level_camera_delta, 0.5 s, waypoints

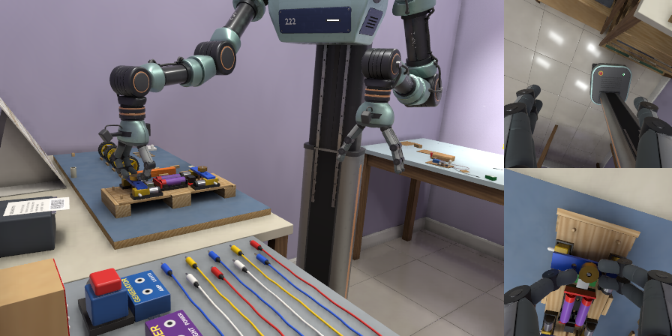R -275 293 920, 0 100 0, -79 0 62, 25, tips 0 -22 129, 12 20 131, -12 20 130. L 301 232 943, 0 100 0, -81 0 59, 126, tips 0 75 145, 12 -74 147, -12 -74 147. Base. Camera 379, 1 27 96, 100 -4 0

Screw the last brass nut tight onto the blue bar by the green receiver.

R500500501500369500501t500501500i500500500m500500500 L500500500 B500501500
